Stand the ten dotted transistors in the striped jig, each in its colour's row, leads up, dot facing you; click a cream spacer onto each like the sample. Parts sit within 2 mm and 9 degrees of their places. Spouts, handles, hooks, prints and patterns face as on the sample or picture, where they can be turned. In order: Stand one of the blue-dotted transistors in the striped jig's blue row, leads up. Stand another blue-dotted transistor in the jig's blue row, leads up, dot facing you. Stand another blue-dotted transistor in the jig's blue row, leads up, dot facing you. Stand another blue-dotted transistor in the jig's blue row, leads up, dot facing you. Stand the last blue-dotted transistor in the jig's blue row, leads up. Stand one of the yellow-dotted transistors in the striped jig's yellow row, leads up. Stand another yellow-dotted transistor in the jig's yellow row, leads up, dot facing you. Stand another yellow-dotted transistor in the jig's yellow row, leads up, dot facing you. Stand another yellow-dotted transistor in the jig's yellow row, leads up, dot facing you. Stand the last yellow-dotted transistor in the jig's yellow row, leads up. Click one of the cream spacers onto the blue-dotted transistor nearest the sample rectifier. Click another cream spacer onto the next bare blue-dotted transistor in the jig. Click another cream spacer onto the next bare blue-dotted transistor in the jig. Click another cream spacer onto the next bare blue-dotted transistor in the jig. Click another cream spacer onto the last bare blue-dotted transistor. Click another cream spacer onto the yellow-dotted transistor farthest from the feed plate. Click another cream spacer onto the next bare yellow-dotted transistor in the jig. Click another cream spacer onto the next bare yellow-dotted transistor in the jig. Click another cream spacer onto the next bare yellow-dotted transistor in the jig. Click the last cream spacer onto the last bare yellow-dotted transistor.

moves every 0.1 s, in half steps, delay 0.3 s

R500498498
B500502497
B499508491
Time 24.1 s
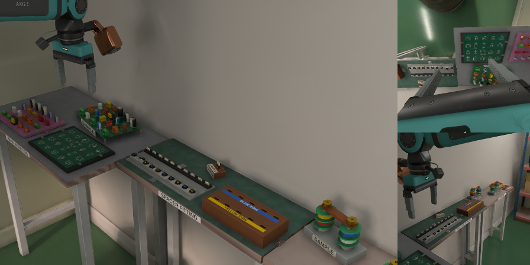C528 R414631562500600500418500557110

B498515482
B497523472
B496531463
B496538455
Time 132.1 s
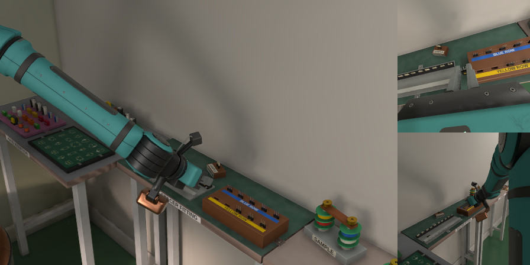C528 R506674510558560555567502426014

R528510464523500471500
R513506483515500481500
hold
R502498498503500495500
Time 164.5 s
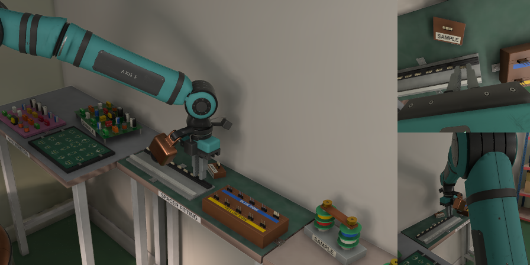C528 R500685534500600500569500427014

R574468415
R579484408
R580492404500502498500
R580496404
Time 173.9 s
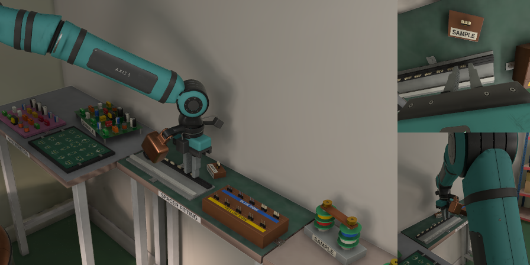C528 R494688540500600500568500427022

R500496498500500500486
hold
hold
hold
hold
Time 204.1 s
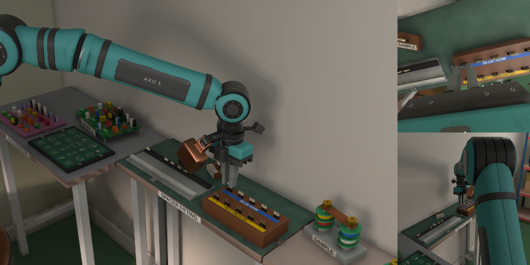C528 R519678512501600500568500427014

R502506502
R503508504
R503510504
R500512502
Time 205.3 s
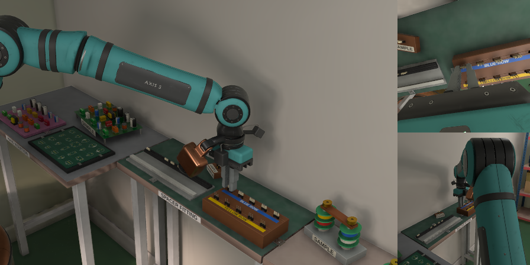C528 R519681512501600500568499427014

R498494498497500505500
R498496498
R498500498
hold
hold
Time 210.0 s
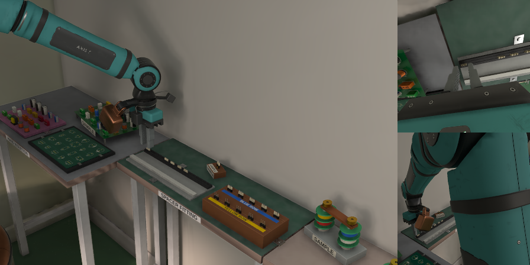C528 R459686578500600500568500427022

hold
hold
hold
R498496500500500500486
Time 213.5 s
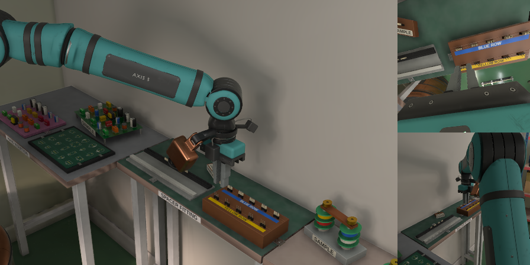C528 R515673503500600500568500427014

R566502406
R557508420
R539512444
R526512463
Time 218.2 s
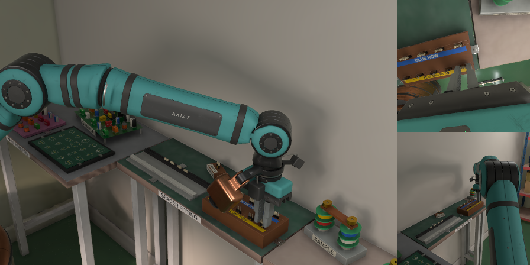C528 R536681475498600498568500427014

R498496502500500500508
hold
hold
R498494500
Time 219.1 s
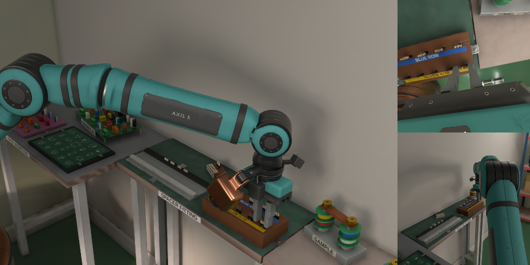C528 R536680475498600498568500427022

R441468588
R428482607
R423492614
R421496614502500500500
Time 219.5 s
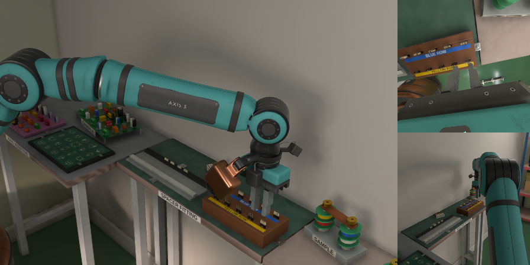C528 R534673479498600498568500427022

R422498616
R422496616
R420496616
R422496616
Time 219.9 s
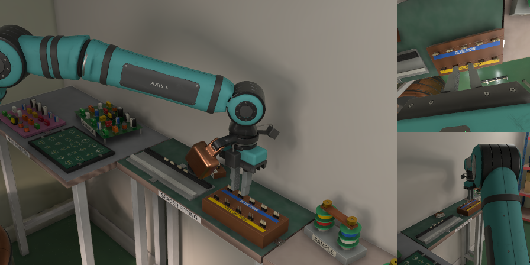C528 R523671496499600498568500427022

R422498616502500500500
R422502616
R421510614
R423520612
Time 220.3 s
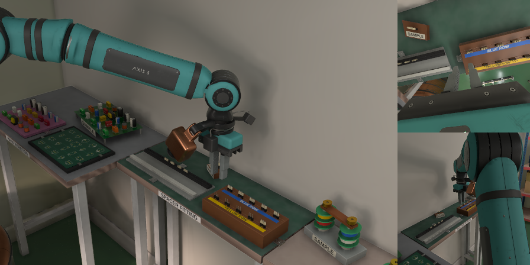C528 R510671514499600499568500427022

R430532604502500500500
R441544586
R456546561
R472540538
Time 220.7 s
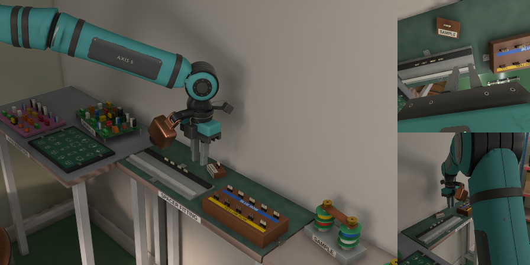C528 R498673533499600499568500427022

R485530519502498500500
hold
R494506503
hold
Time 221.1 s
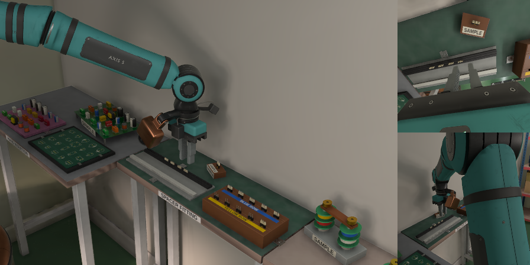C528 R490680545500600499568500427022

hold
hold
hold
hold
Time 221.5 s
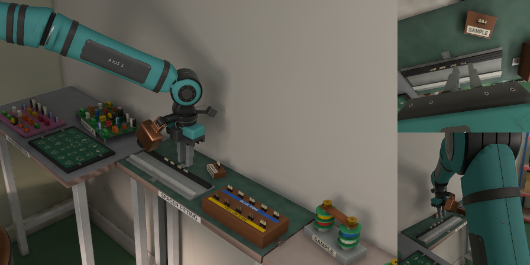C528 R489682546500600500569500427022

R500498498
R499498496
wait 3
R498510498500502498500
R497524496
R497532496
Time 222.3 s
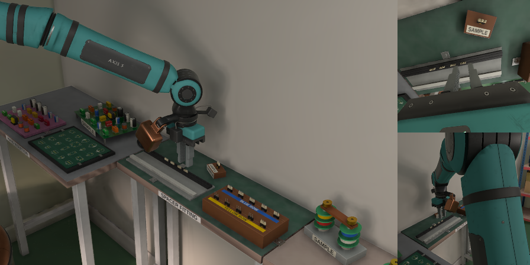C528 R490683545500600500569500427022

R497530496
R500522498
R500514500
hold
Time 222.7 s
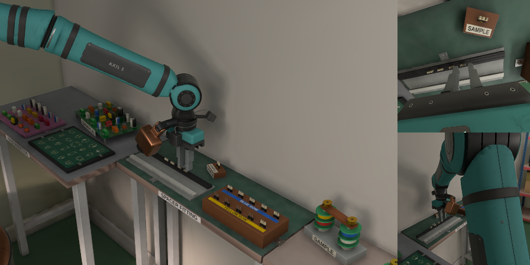C528 R489687545500600500568500427022

R498502498
hold
R498498498500500500486
hold
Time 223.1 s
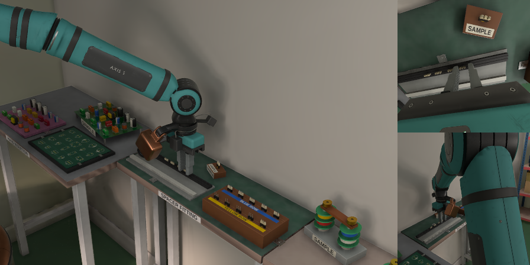C528 R490689545500600500568500427022

hold
hold
hold
hold
R498486498
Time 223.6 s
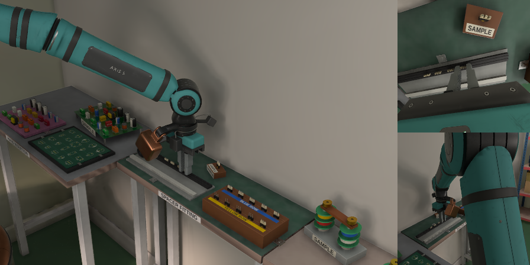C528 R490689545500600500568500427014

R499472496
R506452487
R515436471
R533430447
R545434423
R558446404
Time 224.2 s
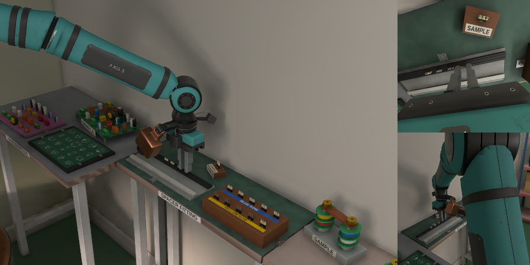C528 R490686545500600500568500427014

R564460395
R567476388
R566488386
R568494386
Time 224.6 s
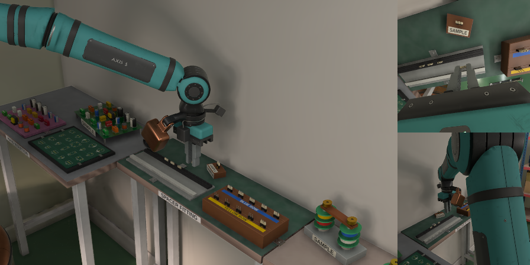C528 R496676535500600500568500427014

R568496384
R568496386
R568498386
R568496386
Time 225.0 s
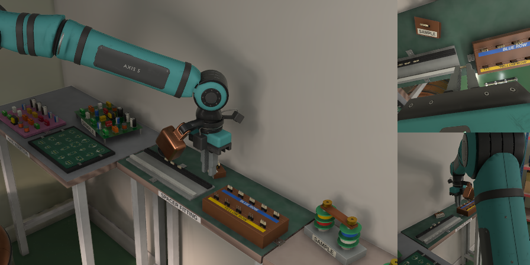C528 R507673517500600500568500427014

R567498388
R559502400
R550508416
R535512439
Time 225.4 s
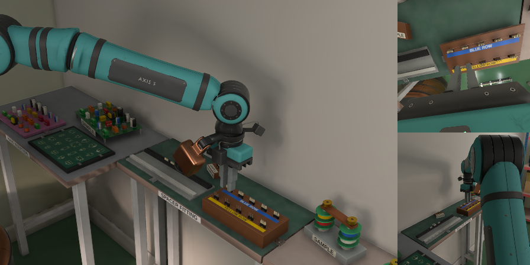C528 R518673499500600500568500427014

R523514459
hold
hold
hold
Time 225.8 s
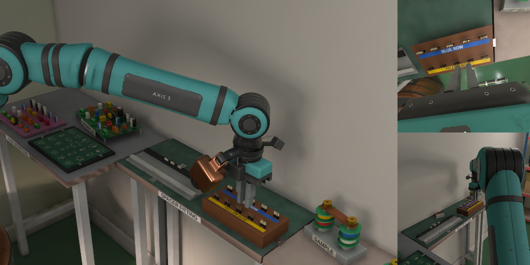C528 R527675484500600500568500427014

hold
hold
hold
hold
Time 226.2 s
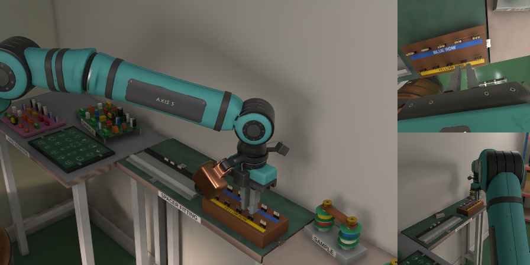C528 R529676481500600500568500427014

R498496502
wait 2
R500500502
R500504502
R503508504
R501508504
R500508502
R498506500
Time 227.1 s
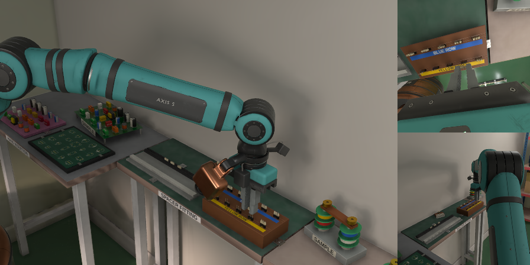C528 R529676482500600500568500427014

R496504499
R496504499
R498504500
R503506504
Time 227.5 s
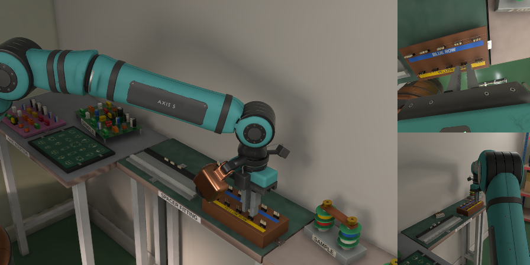C528 R529678482500600500568500427014

R503508504
R503510506
R501512504
R500512502
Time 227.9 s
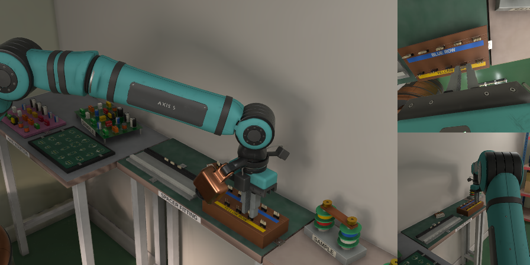C528 R530679482500600500568500427014

R500512502
hold
hold
R498500500498500502500
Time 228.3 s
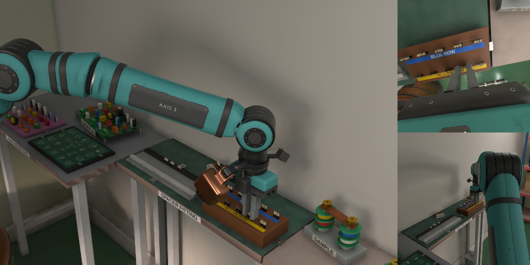C528 R530681482500600500568500427014

R498494500497500505500
hold
R498498500
R498500500
hold
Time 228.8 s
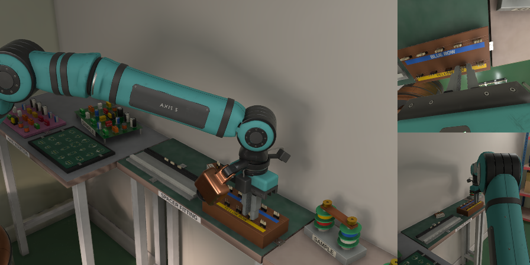C528 R530681482499600499568500427014

hold
R498500500500500500510
R498500500500500500508
hold
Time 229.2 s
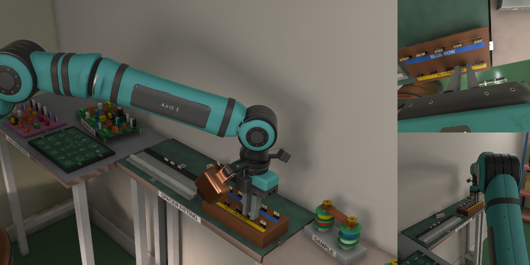C528 R530681482498600498568500427014

hold
R498490500
R498480500
R495462505
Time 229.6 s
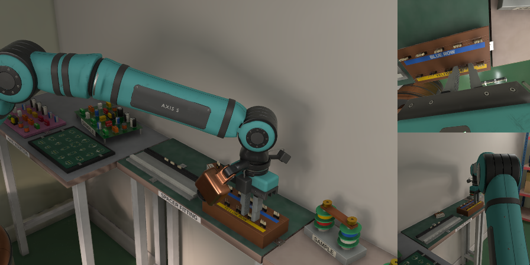C528 R530681482498600498568500427022

R490442512
R478440535
R457454565
R441472590500500498500
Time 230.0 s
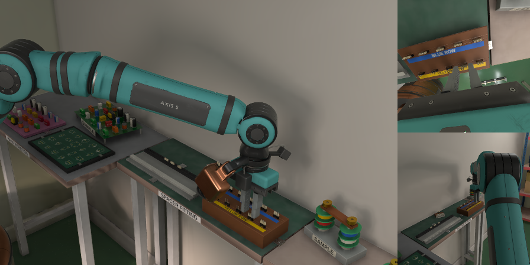C528 R530678482498600498568500427022

R432486604
R427492609
R425496611502500500500
R425498611
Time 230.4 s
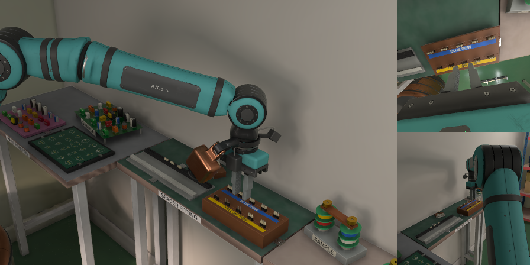C528 R523671492499600498568499427022

R425498611
R425498611
R425498611
R425502611502500500500
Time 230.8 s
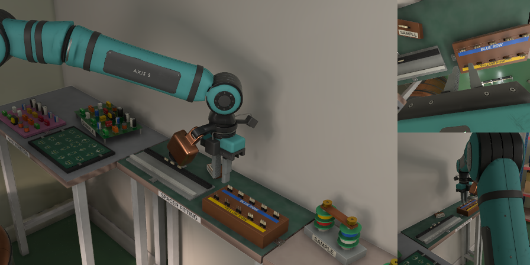C528 R512671510499600499568499427022

R425508611
R427516609
R427524609
R435534597
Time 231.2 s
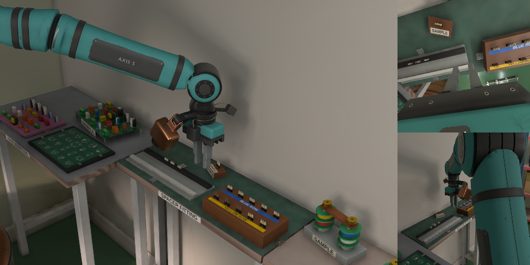C528 R500672528500600499568499427022

R444542582502500500500
R460542558
R474536537
R485524517
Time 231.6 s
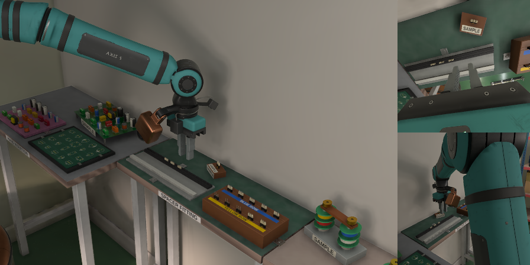C528 R489676545500600499568499427022

R493512507
hold
hold
hold
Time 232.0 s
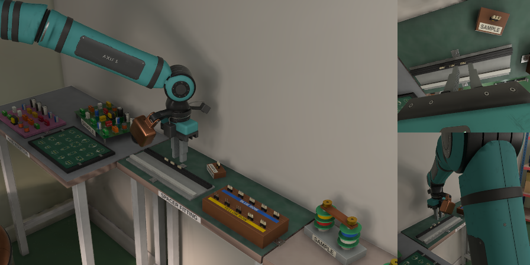C528 R485682551500600500568500427022

R498498498
hold
R497498496
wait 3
R497512496
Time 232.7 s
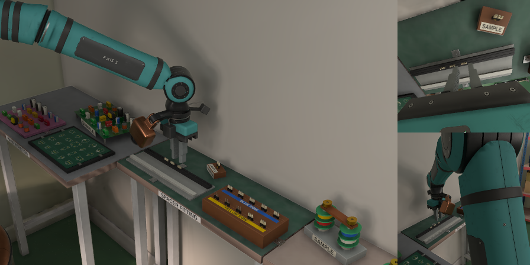C528 R485683551500600500568500427022

R495524495
R495532497
R498530498
R500522498
R498514498
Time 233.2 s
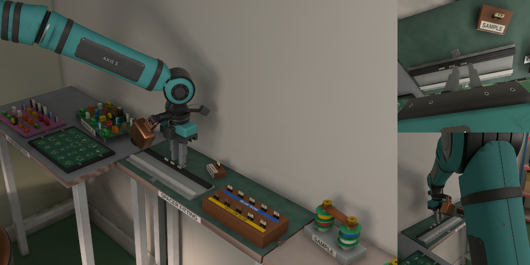C528 R485684551500600500568500427022

R498508498
hold
hold
R500498498500500498486
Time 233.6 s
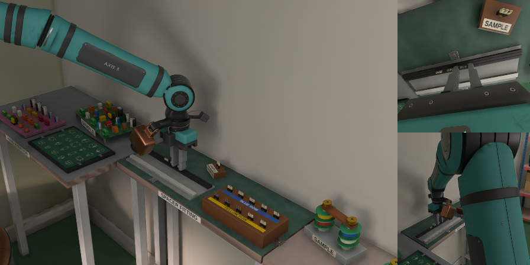C528 R485689550500600500568500427022

hold
hold
hold
hold
